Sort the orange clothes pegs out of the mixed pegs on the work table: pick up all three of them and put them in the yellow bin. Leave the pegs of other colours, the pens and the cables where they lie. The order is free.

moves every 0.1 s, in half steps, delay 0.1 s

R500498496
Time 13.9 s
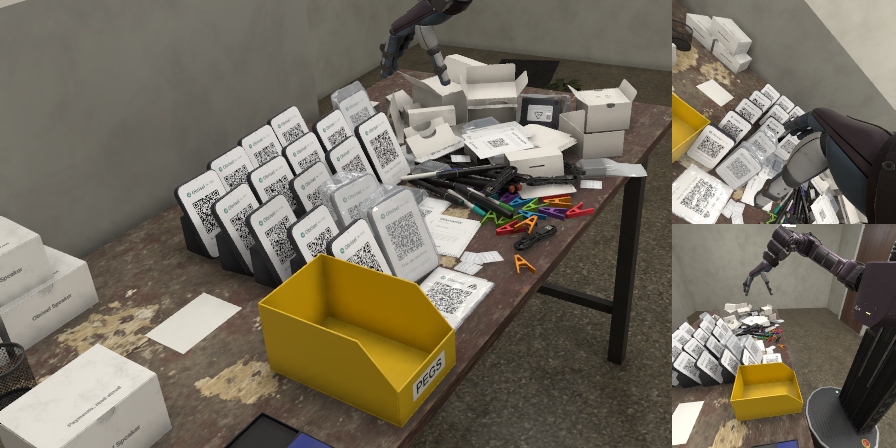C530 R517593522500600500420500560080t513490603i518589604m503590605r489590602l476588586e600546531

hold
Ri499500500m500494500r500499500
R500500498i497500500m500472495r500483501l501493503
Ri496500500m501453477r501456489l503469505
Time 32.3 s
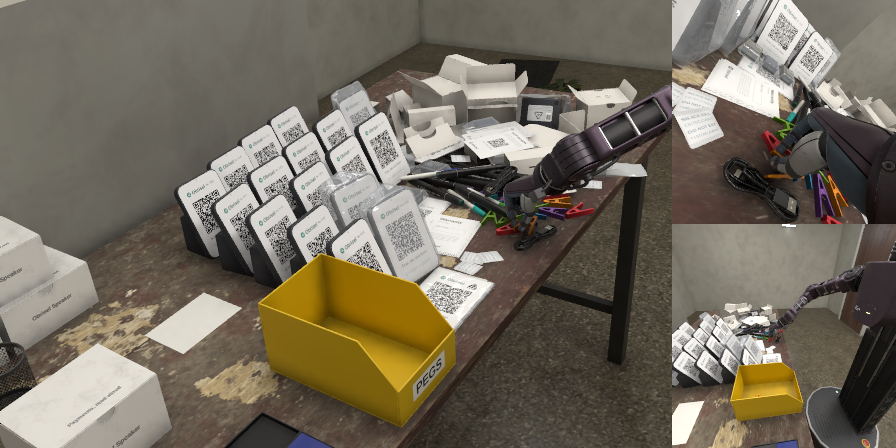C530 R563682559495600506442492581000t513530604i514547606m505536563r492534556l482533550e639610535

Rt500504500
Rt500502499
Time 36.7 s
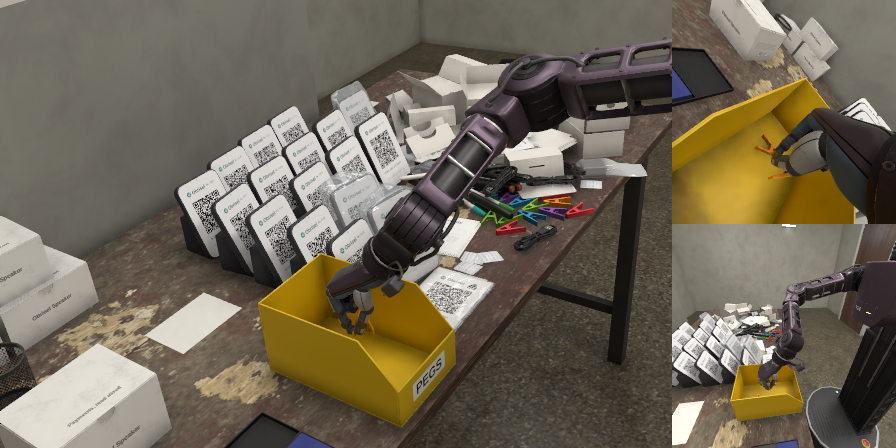C530 R488671474501600500407501536000t513532604i514544605m506537556r492534550l482534546e558598506

R502564500
R502544498
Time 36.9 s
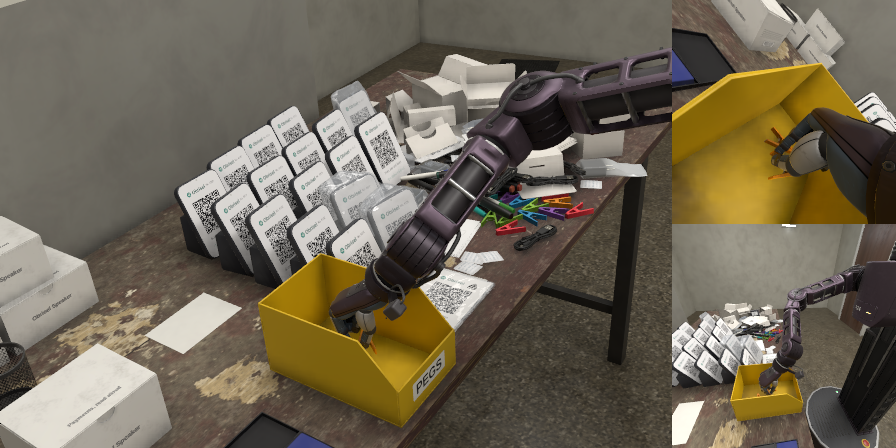C530 R488679474501600500407501536000t513532604i514544605m506537556r492534550l482534546e558604504

R502526498t501503499i500497499
Rt500501500i500499500
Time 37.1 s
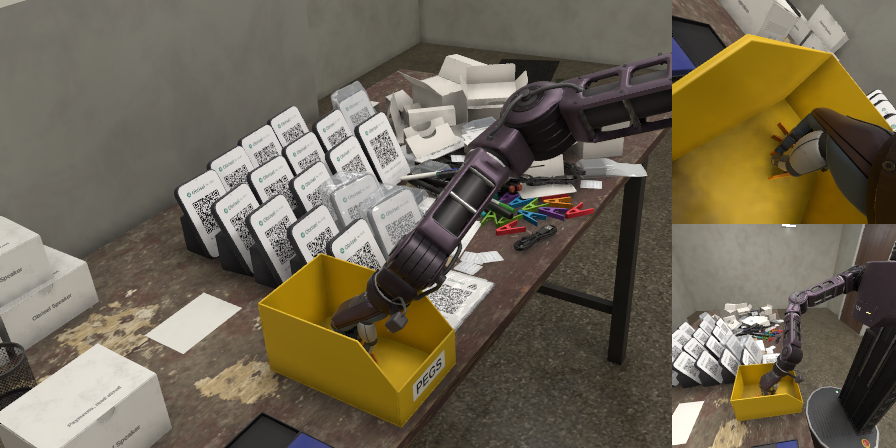C530 R488683474501600500407500536000t513532604i514544605m506537556r492534550l482534546e558608502

Rt500498500i500502500
Rt500496500i500504500
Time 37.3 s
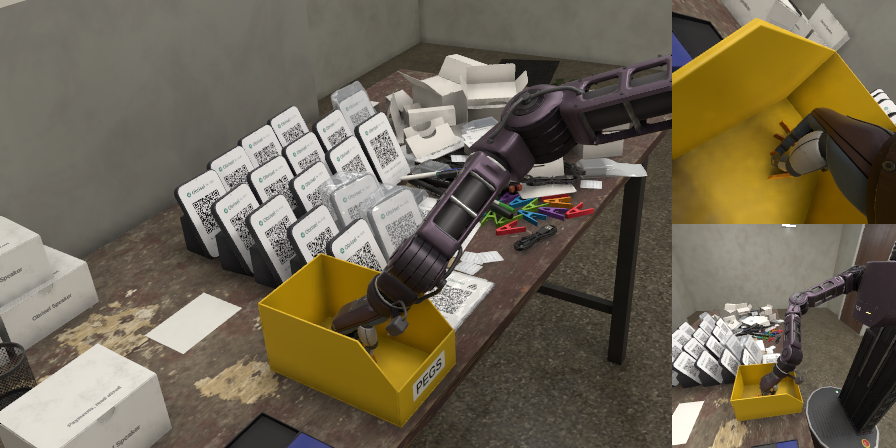C530 R488683474500600500407500536000t513531604i514545606m506537556r492534550l482534546e558608502

Rt500493500i499511500m500500502r500500501l500500501
Rt500492500i498514500m500499504r500500503l500499502
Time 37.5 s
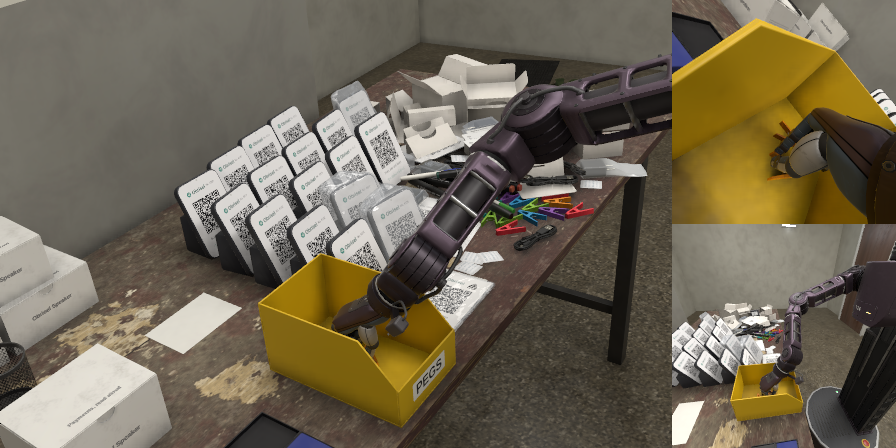C530 R488683474500600500407500536000t512529604i514544606m506537556r492534550l482534546e558608502

Rt500497500i499509499m500500505l500499503
Ri499502499m500500502r499500503l500499503
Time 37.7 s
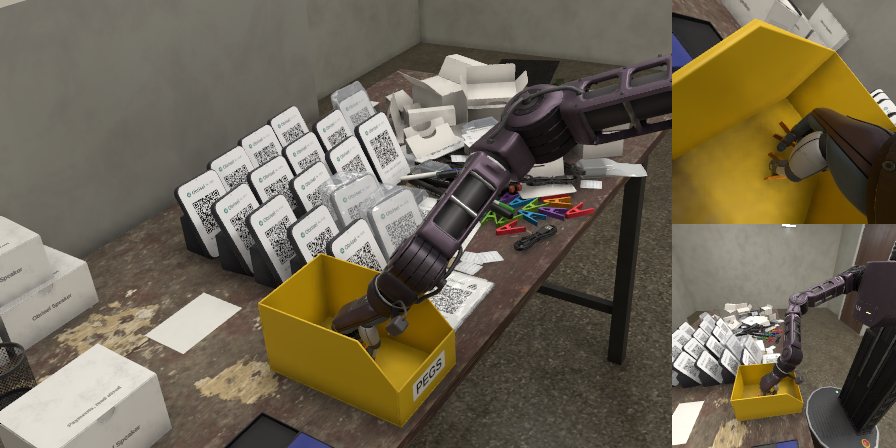C530 R488683474500600500407500536009t512524604i513555606m506537559r492534552l482533547e558608502

Rt500502500i500498500m500500502
Ri500498500m500500502r500500502
Rl500500501
